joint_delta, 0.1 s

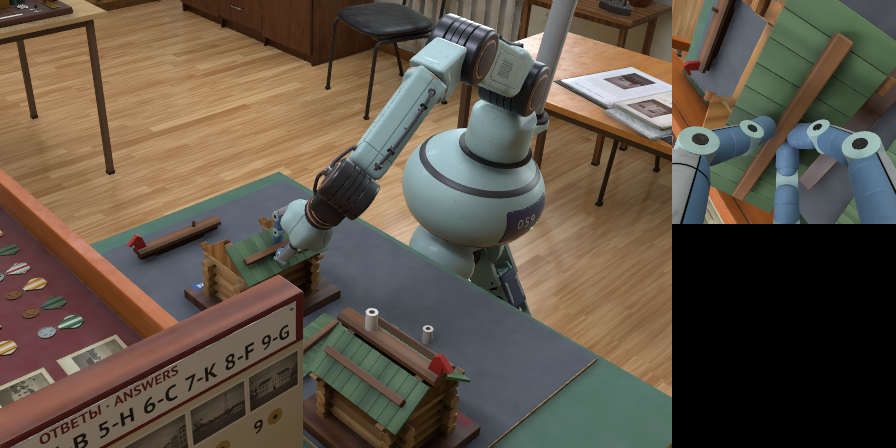R joints 78 55 64 -33 73 -64, -50 -632 160, -65 1 -76, 76 -1 -65, 9, tips 0 -16 146, 7 8 143, -7 8 143. Torso joints 272. Base. Camera 888 -1419 965, -61 60 -53, 69 72 2

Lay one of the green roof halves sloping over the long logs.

R501502504499495503491t500510496i496494496m503495497
